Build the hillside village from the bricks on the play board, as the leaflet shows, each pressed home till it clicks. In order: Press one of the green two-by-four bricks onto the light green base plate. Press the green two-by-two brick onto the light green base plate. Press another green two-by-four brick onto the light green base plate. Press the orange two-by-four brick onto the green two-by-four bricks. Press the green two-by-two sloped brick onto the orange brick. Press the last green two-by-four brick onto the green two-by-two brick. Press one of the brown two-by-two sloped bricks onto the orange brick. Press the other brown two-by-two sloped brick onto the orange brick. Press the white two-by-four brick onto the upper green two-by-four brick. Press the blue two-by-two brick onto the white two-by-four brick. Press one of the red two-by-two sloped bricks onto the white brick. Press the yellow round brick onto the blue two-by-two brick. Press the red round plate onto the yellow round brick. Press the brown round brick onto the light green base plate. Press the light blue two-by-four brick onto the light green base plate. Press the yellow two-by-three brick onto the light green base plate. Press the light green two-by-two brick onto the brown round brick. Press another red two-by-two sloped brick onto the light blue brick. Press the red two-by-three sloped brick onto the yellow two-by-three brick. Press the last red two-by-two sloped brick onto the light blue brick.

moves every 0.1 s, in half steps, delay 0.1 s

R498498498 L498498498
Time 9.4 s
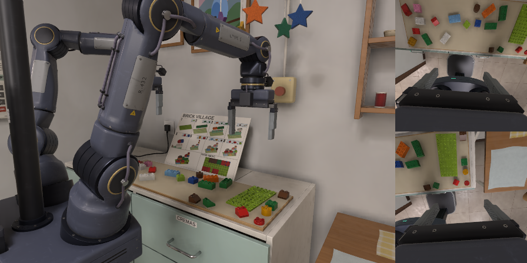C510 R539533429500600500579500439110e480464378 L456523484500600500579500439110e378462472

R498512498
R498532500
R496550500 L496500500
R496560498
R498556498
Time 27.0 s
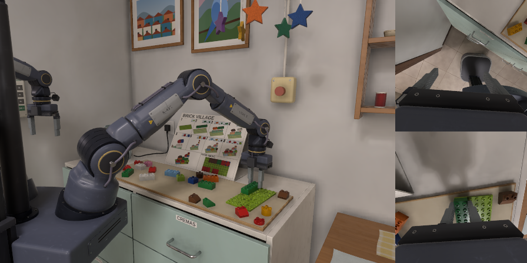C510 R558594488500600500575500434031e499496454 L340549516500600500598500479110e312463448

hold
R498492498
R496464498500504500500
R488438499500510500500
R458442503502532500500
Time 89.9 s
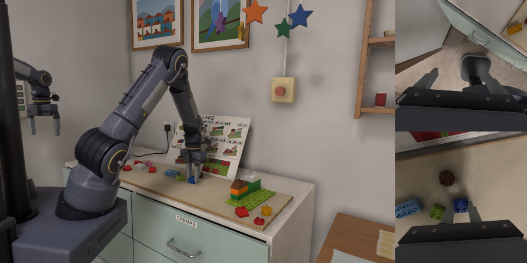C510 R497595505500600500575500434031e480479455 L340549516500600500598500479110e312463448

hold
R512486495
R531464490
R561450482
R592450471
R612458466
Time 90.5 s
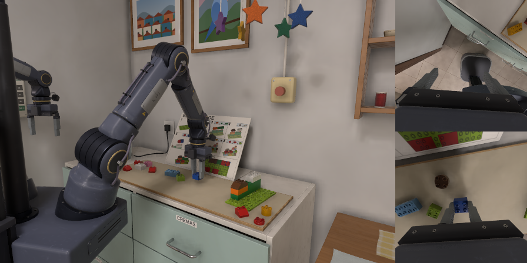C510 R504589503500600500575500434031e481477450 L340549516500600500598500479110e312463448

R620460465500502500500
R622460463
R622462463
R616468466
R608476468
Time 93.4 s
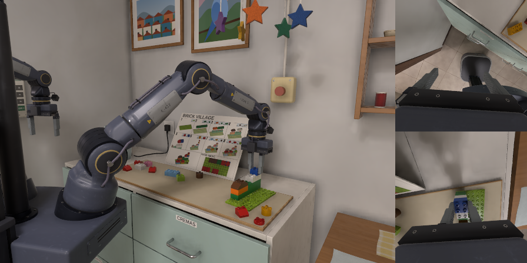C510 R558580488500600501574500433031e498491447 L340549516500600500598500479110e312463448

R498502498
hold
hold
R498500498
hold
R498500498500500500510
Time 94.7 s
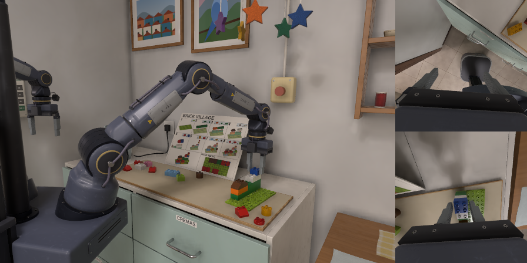C510 R558580488500600500574500433041e498491446 L340549516500600500598500479110e312463448

R491440481500488500500
R476454442500464500500
R461484403500442500500
R453504383500432500500
R451516381500428500500
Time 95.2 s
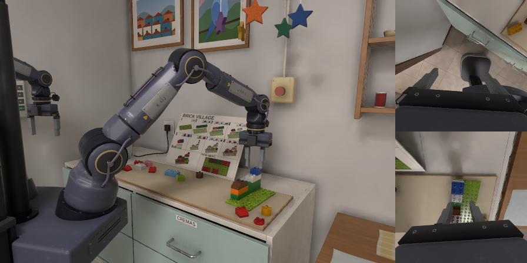C510 R553572476500600500588500453041e493482437 L340549516500600500598500479110e312463448

R453530383498428500500
R456540389498430500500
R458546397500436500500
R463546406500444500500
R471540430498458500500
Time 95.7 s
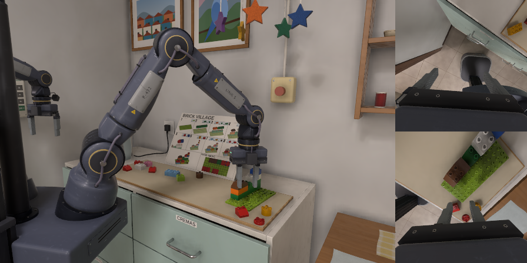C510 R541581446500600500599500516041e485473422 L340549516500600500598500479110e312463448

R481534455498472500500
R490520477500486500500
hold
hold
hold
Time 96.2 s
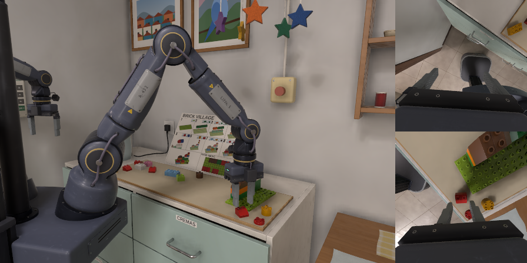C510 R537588436500600500593500538041e485473419 L340549516500600500598500479110e312463448

hold
hold
hold
R500500498
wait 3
R500516498
R500534498
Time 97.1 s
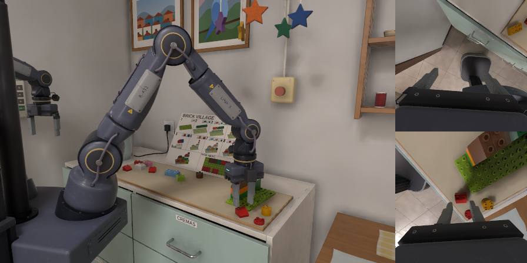C510 R537588436500600500593500538041e485473419 L340549516500600500598500479110e312463448

R500536498
R498528498
R498514498
hold
hold
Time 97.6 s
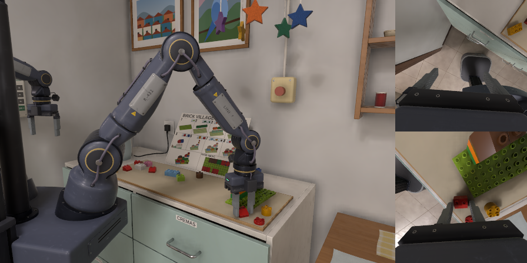C510 R537596435500600500593500538041e490477420 L340549516500600500598500479110e312463448

hold
R498498500500498502460
hold
R498498498500500500500
hold
hold
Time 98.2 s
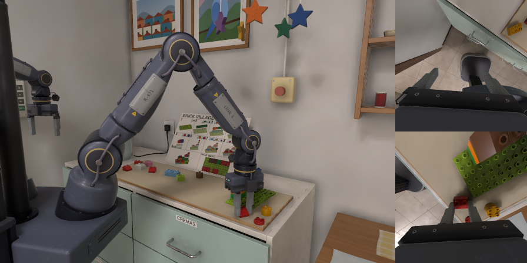C510 R537596435500600500592500538031e490477420 L340549516500600500598500479110e312463448

hold
R502484506500506500500
R505458518500514500500
R511436541500528500500
R519426567500548500500
R524430582500560500500
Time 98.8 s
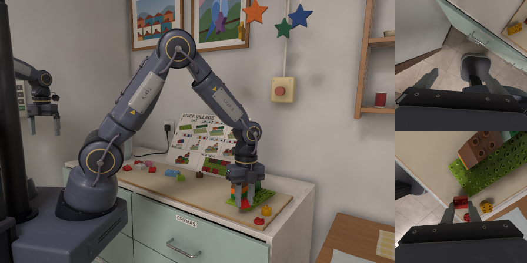C510 R539588440500600500596500527031e487474421 L340549516500600500598500479110e312463448

R526438588500564500500
R527452590500564500500e514514529
R529470592500566500500
R526482588502564500500
R524486586502562500500
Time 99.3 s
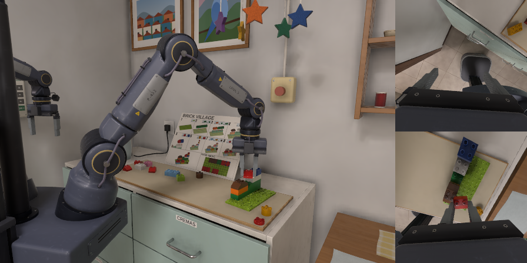C510 R546574464500600499595500470031e488476429 L340549516500600500598500479110e312463448

R519494567500550498500
R513502547500536498500
R508504527502522500500
hold
hold
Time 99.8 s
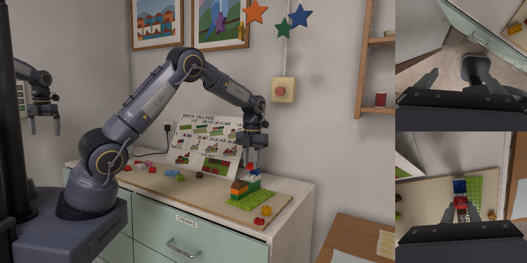C510 R552573481500600500575500434031e493482439 L340549516500600500598500479110e312463448

hold
hold
hold
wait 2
R496512496
R496526496
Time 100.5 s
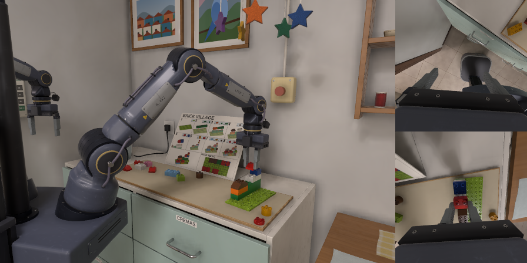C510 R552573481500600500575501433031e493483439 L340549516500600500598500479110e312463448

R498526498
R500516500
R500510500
R500506498
hold
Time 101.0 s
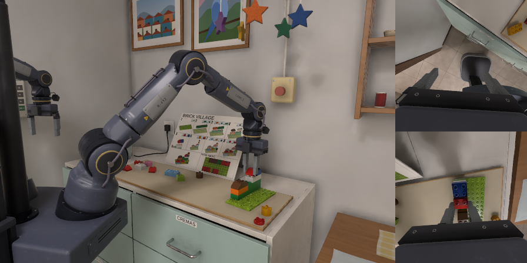C510 R552579481499600500575501433031e494484441 L340549516500600500598500479110e312463448

R498500498
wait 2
R500500500
R500498500
R500498500
R500502500
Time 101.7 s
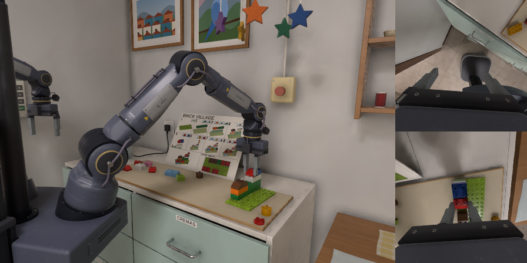C510 R552579481500600500575501433031e494485441 L340549516500600500598500479110e312463448

R500514500
R498526498
R498524498
hold
R498510498
R498502498
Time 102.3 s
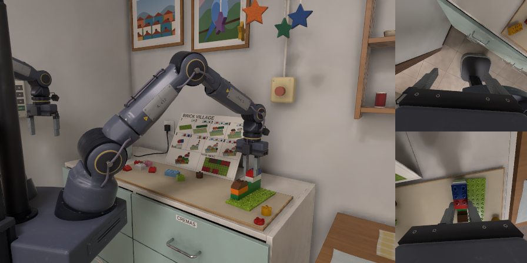C510 R552580481500600501575501433031e495485441 L340549516500600500598500479110e312463448

R498500498
hold
hold
R498500498498500500510
hold
hold
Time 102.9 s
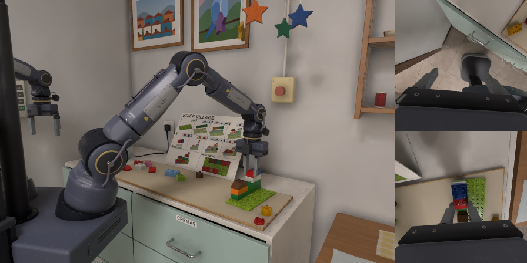C510 R552580481500600501575500433031e495485441 L340549516500600500598500479110e312463448

hold
hold
hold
R498492496
R499466492500502500500
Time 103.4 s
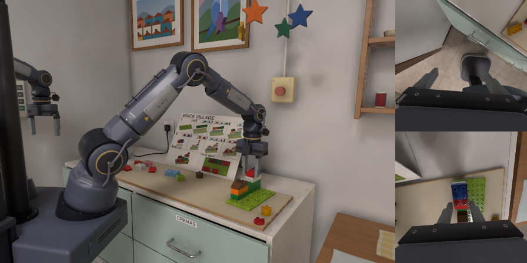C510 R552580481500600500575500433041e495485441 L340549516500600500598500479110e312463448

R501444480500504500500
R506466441500512500500
R509508399500522500500
R511536379500528500500
R511542379500528500500
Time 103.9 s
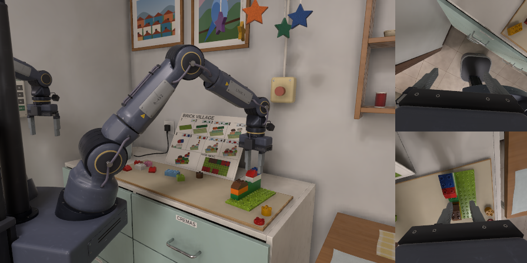C510 R553575469500600500568500427041e492481435 L340549516500600500598500479110e312463448

R512544387500526500500
R511540397500522498500
R506534423500516498500
R502526448500512500500
R500514474
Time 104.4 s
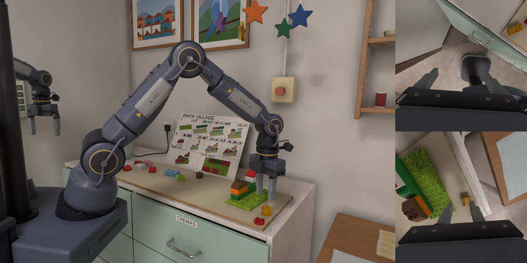C510 R556586441500600500551500414041e494481428 L340549516500600500598500479110e312463448

hold
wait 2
R498498498
R498500498
R498516498
R496532498
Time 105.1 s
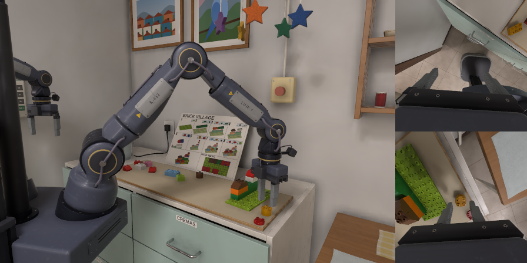C510 R556588438500600500549500413041e495482427 L340549516500600500598500479110e312463448

R496534498
R498526500
R498514498
R498504498
hold
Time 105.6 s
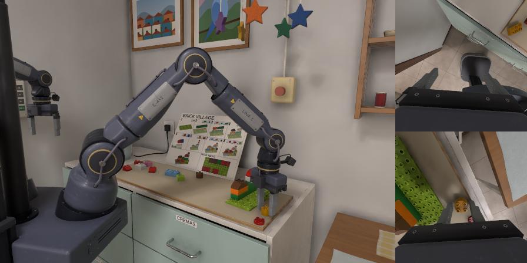C510 R556596438500600500549500413041e498485428 L340549516500600500598500479110e312463448

hold
R500498498500500500460
hold
R498498498
hold
hold
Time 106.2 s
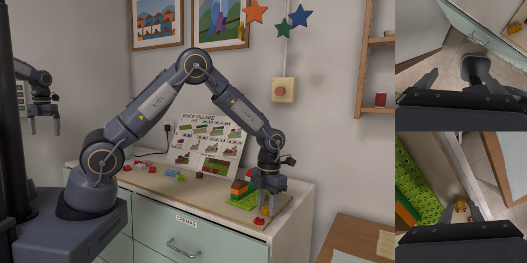C510 R556596438500600500549500413032e498485428 L340549516500600500598500479110e312463448

hold
R498494500
R499474512500498498500
R500454530500494498500
R500444558500488500500
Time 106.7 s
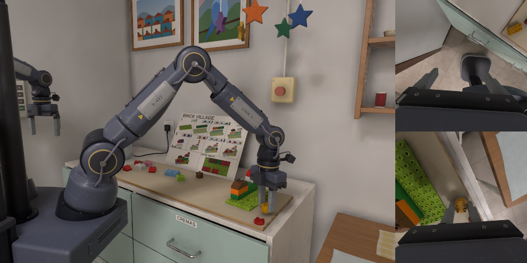C510 R556592440501600500550500413030e497484428 L340549516500600500598500479110e312463448

R500442582500484502500
R501444592500482500500
R501444594500482500500
R501444594500482500500
R501448594500482500500
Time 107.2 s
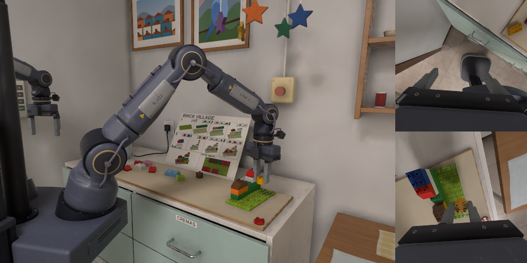C510 R557577463500600500562500422030e494482434 L340549516500600500598500479110e312463448

R501462592502482500500
R500480586502482500500
R499492572500486500500
R499498548500490500500
R500498524
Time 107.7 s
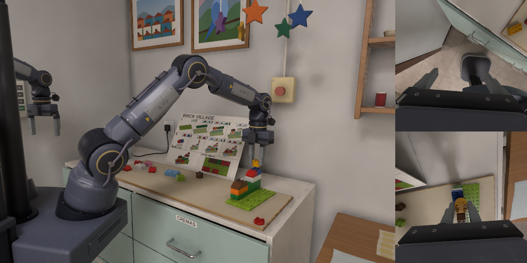C510 R558571486500600499573500432030e495487444 L340549516500600500598500479110e312463448

hold
hold
hold
R498510498
R500520498
R500518498
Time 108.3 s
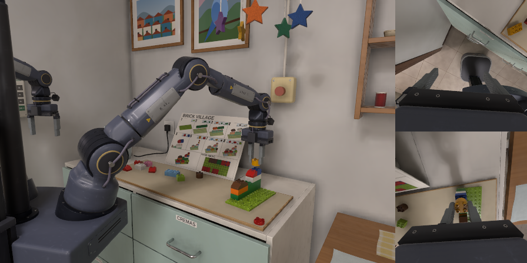C510 R558571488500600500574500433030e496488446 L340549516500600500598500479110e312463448

R498510498
hold
R498500498
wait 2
R498514498
R498526498
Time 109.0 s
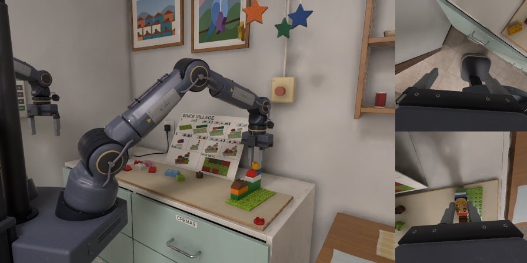C510 R558574488500600500574500433030e497489446 L340549516500600500598500479110e312463448

R498524498
hold
R498512498
R498502498
hold
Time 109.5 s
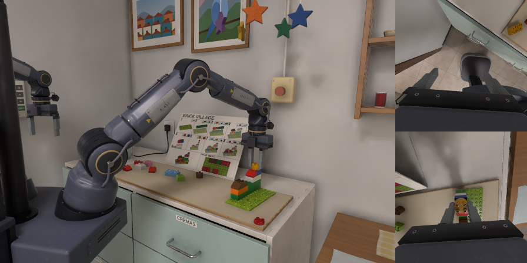C510 R558575488500600500574500433030e497490446 L340550516500600500598500479110e312463448

hold
hold
R498500498500498500510
hold
hold
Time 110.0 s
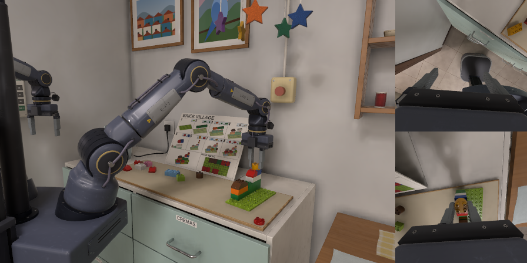C510 R558575488500600500575500434030e497489446 L340549516500600500598500479110e312463448

hold
R498494496
R498466494500502500500
R495442484
R490454447500498500500
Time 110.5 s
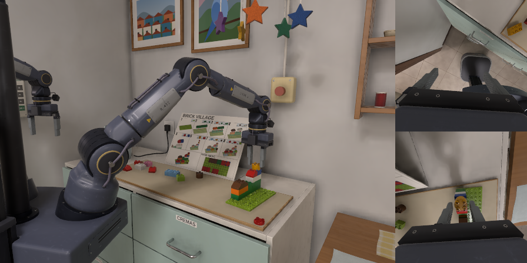C510 R558571487500600500574500433040e496489446 L340549516500600500598500479110e311463448

R483488405500494500500
R482516387500492500500
R480530387500492500500
R480536387500494500500
R480538387500494500500
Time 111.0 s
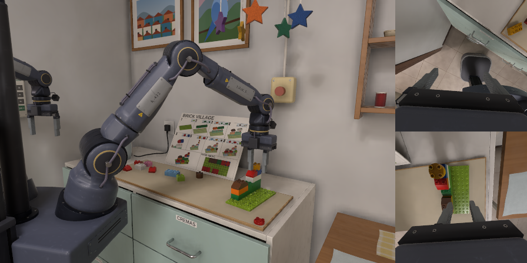C510 R554572462500600500578500437040e491479433 L340549516500600500598500479110e312463448

R480540387500494500500
R482540391500494500500
R482540395498494500500
R483536409498494500500
R487532431
